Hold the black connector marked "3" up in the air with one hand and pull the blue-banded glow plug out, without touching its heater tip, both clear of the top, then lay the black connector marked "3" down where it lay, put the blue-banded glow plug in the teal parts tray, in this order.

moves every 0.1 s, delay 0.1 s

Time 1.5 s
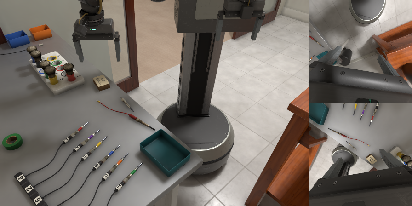C542 R458604416500600500400500497110e435521472 L571593430500600500600500503110e625494459

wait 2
R498499501499501500500
R494498501499503499500
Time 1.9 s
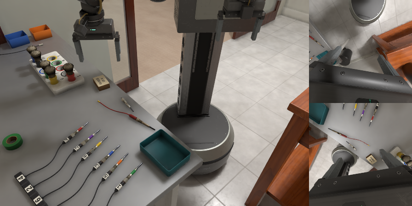C542 R458604416500600499400500498110e435521473 L571593430500600500600500503110e625494459

R489497502498504499500
R485497503497505498500e491503516
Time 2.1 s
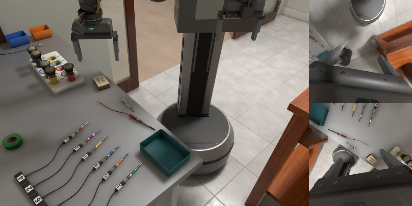C542 R456603417501600498400501501110e433522475 L571593430500600500600500503110e625494459

R482497505496507497500e489504521
R480498505495509497500e486508523
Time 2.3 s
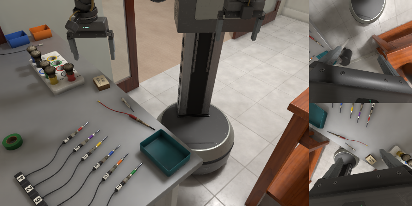C542 R452603418503600495400503505110e431523479 L571593430500600500600500503110e625494459

R479499506494510496500e484513525
R478501506494510495500e483516527
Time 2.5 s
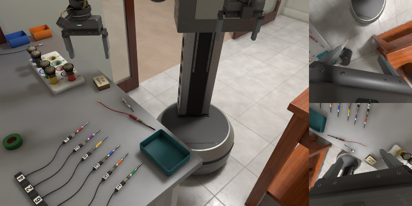C542 R448603419506599491401507513110e427526485 L571593430500600500600500503110e625494459

R478504507494510494500e483520527
R479507507494511493500e483525526
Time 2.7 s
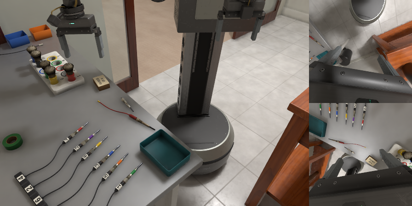C542 R443603420509599486403512520110e424530491 L571593430500600500600500503110e625494458

R483510505494511492500e484528525
R487514503495510491500e485532521
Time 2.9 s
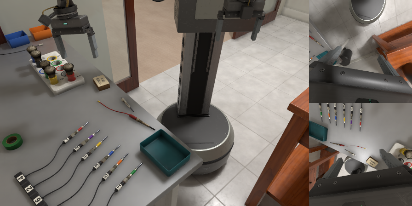C542 R439606422514597480406519527110e420536496 L571593430500600500600500503110e625494459

R491517500495508490500e485537517
R497519497495507490500e487539513
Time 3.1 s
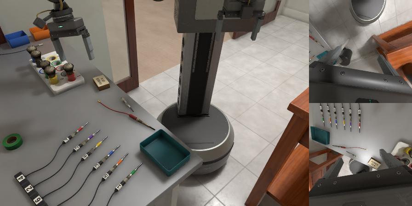C542 R437609422520595475409527532110e417544500 L571593430500600500600500503110e625494459

R504521493495506490500
R510521488495505489500
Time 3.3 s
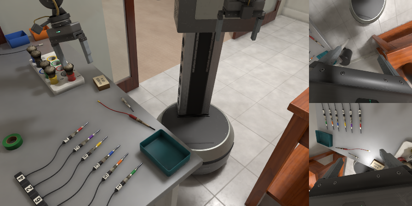C542 R437614420526592471413536535110e414553502 L571593430500600500600500503110e625494459

R515520484496503489500e494542494
R521518480496501490500e497541486 L501500500
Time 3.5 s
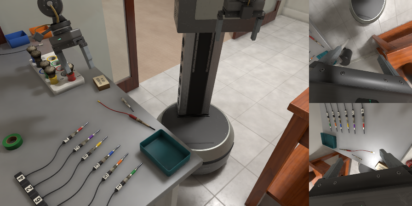C542 R439617418531589468417542536110e414557502 L571593430500600500600500503110e625494459

R527516476496499491500e500539481
R530512475497498492500e502532478
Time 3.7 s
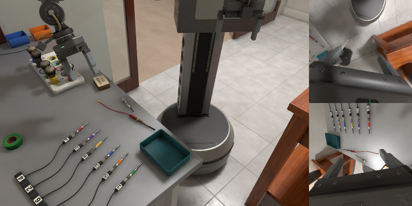C542 R446622412539585465421551534110e413571497 L571593430500600500600500503110e625494459

R533509473497497493500e505527475
R535504473496496494500e506522473
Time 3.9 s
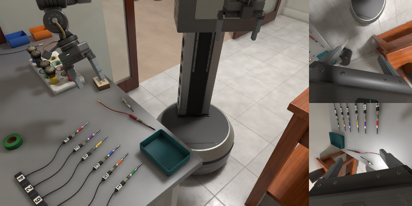C542 R453624406545582464423556531110e414577491 L571593430500600500600500503110e625494458

R535501474497495496500e508517471
R535498475497495497500e509513469
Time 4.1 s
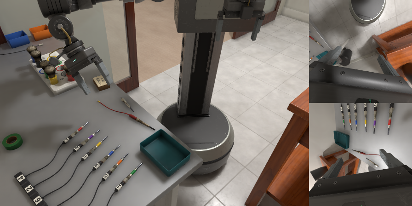C542 R460624400549579464424559527110e416581484 L571593430500600500600500503110e625494459

R533495477497495498500e509507472
R531495480497495498500e509505474
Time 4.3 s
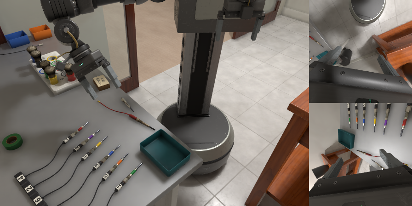C542 R468623395551578464424561523110e418582478 L571593430500600500600500503110e625494459

R527493482497495499500e509502476
R523493485498496500500e509501479
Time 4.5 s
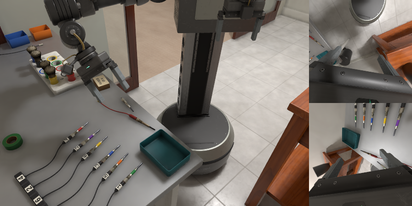C542 R474622391553577465424562518110e420583473 L571593430500600500600500503110e625494459

R519493488498497500500e507498483
R516495491498497500500e505497487
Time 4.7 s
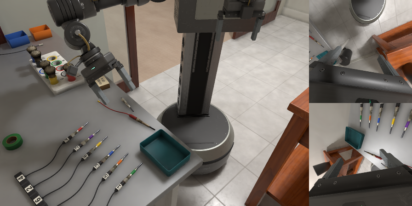C542 R478621389554576465423562516110e421583469 L571593430500600500600500503110e625494459

R511496494
R506497497
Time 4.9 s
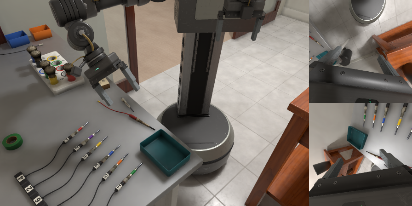C542 R480620387555576465423562514110e422582467 L571593430500600500600500503110e625494459

R502498499
hold
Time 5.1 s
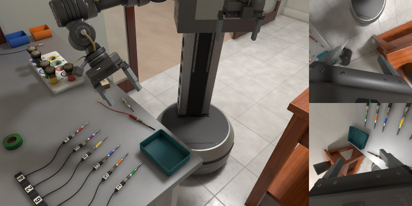C542 R481620387555576465423562514110e422582466 L571593430500600500600500503110e625494459

hold
R499499497500501502460
R497497494500502504460e503494492
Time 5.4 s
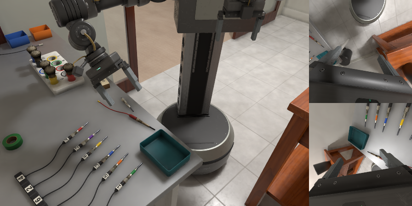C542 R481619386554577464422561514110e423582466 L571593430500600500600500503110e625494459

R494494488501504507460e505486489
R491492483501507510460e508483482
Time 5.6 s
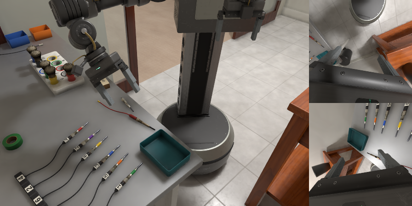C542 R479618384549579464420558517086e424580463 L571593430500600500600500503110e625494459

R488489479501509513460e511479477
R487488477501510515462e514474476
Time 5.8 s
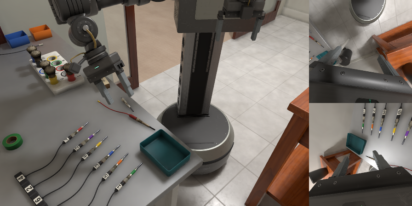C542 R477616379539583461416550522057e426575459 L571593430500600500600500503110e625494459

R485487475501511516500e517470475
R485487474501511516500e520467474
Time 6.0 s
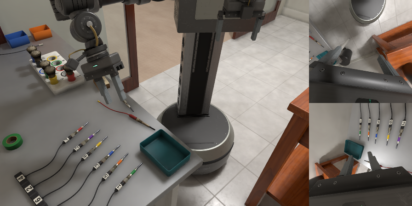C542 R474613374527587459413540529034e429569453 L571593430500600500600500503110e625494459

R485487475501511517500e523466474
R485486475501511517500e526463475
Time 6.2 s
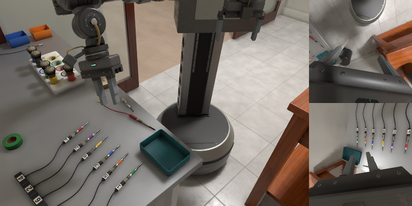C542 R470611369513590459412529537034e434562448 L571593430500600500600500503110e625494459

R485487476501511516500e528464477
R485486477501511516500e531464479
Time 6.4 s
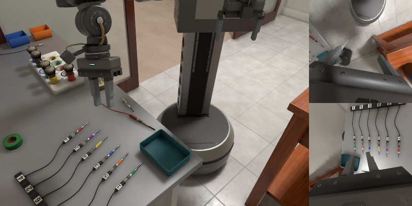C542 R467608363499591459412519544034e440554443 L571593430500600500600500503110e625494459

R486487479501510515500e532469480
R488488482501509513500e531476482
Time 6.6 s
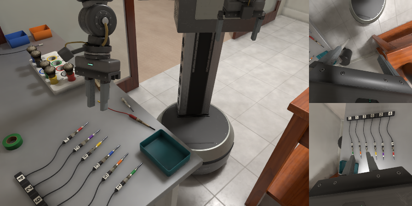C542 R464605359486591460414509550034e447547439 L571593430500600500600500503110e625494459

R492492487500506509500e523484487
R495495492500504506500
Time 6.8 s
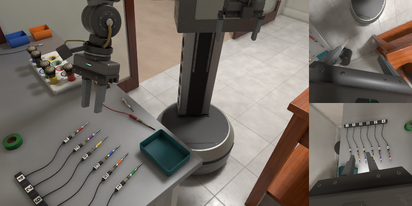C542 R462603356478590462416503555034e452543436 L571593430500600500600500503110e625494459

hold
hold
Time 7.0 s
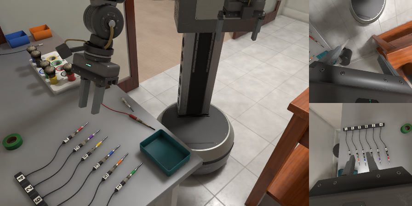C542 R461602355475589462417501556034e453543435 L571593430500600500600500503110e625494459

hold
hold
hold
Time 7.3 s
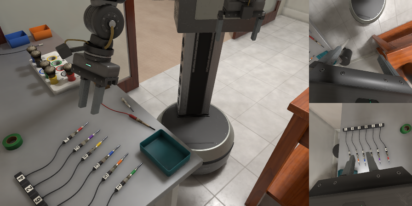C542 R461603355475589462417501556034e454543435 L571593430500600500600500503110e625494459

R500503500 L500503500
R500509500e500509500 L500508500e500508500
R500515500e500516500 L500515500e500516501
